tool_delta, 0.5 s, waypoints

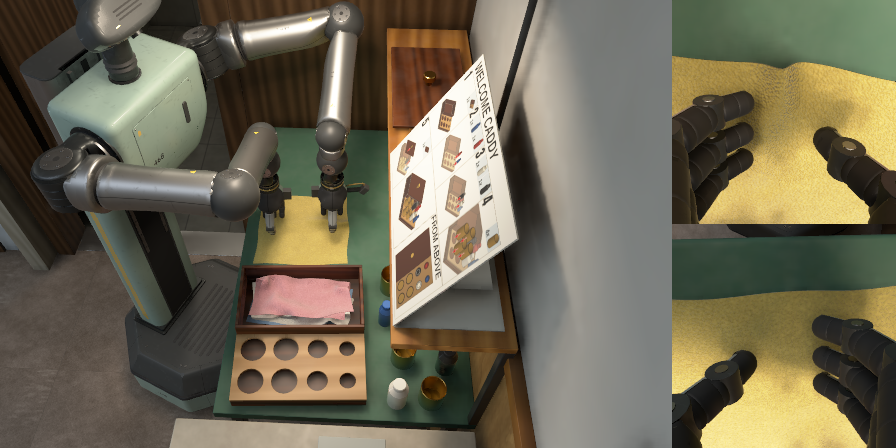R -175 1234 987, 0 100 1, -1 -1 100, 38, tips 0 -28 145, 23 28 147, 0 28 147, -23 28 147. L -13 1231 993, -1 100 1, 3 1 -100, 41, tips 0 30 145, 23 -29 147, 0 -29 146, -23 -29 147. Base. Camera 2065, 0 78 62, 100 0 0

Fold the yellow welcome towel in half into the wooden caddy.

R500500502500500500511t500494500i500506500m500506500r500505500 L500504504500500500509t500504500i500496500m500496500r500496500 B500500500
